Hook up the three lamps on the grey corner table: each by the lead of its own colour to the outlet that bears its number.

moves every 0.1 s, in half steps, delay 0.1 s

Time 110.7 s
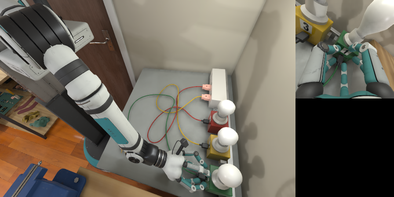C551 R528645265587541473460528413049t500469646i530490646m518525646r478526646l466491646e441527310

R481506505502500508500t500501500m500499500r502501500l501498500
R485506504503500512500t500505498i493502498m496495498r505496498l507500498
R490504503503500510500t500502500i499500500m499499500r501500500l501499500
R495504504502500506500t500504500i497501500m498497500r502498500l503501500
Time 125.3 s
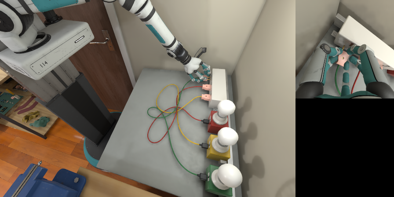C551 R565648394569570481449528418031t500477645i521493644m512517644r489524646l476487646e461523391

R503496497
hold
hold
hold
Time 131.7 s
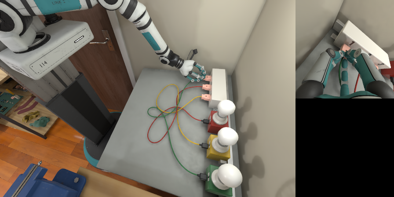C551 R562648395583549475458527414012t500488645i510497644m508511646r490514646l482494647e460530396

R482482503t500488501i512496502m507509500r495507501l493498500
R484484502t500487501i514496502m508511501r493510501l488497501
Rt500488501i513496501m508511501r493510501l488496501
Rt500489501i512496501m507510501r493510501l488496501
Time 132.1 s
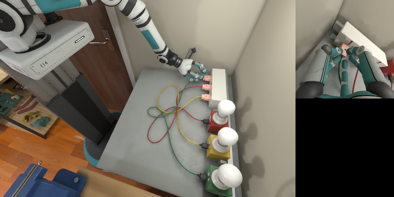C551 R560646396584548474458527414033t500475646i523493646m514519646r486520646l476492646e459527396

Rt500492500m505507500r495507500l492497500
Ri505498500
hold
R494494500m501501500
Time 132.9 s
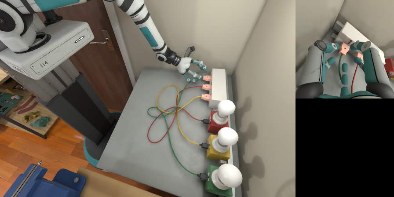C551 R556642397582552475457526414062t500460647i537488647m523532646r477532647l463488647e458517398

R448426514505500517500
R447424513505500519500i502499500
R451422511505500519500
R456424512505502517500
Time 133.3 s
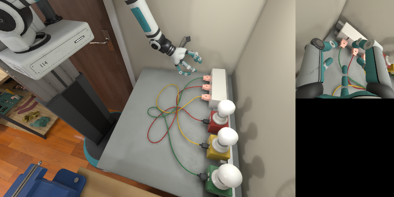C551 R545628400574563478454524414074t500455647i542486647m527536646r473537647l457486647e452495398

R463436510504502515500
R475454507505500511500
R486474502
R494490500501500502500
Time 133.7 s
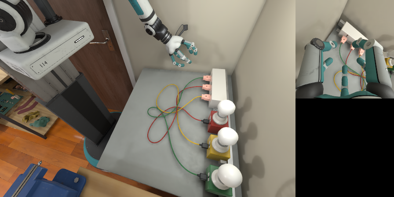C551 R539616402568570480452523415074t500455647i543486647m527536646r473537647l457486647e447484397

hold
hold
hold
hold
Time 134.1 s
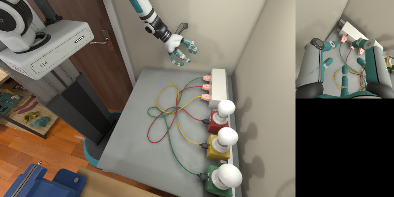C551 R539616403568571480452522415074t500455647i543486647m527536646r473537647l457486647e447484397

hold
hold
hold
hold
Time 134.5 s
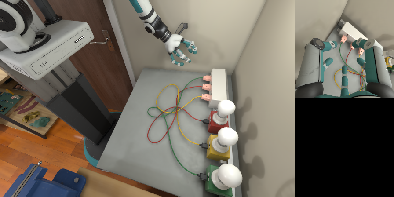C551 R539616403568571480452522415074t500455647i543486647m527536646r473537647l457486647e447484397

hold
hold
hold
hold
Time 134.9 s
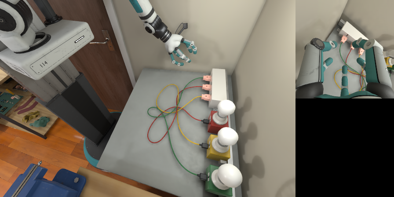C551 R539616403568571480452522415074t500455647i543486647m527536646r473537647l457486647e447484397

done
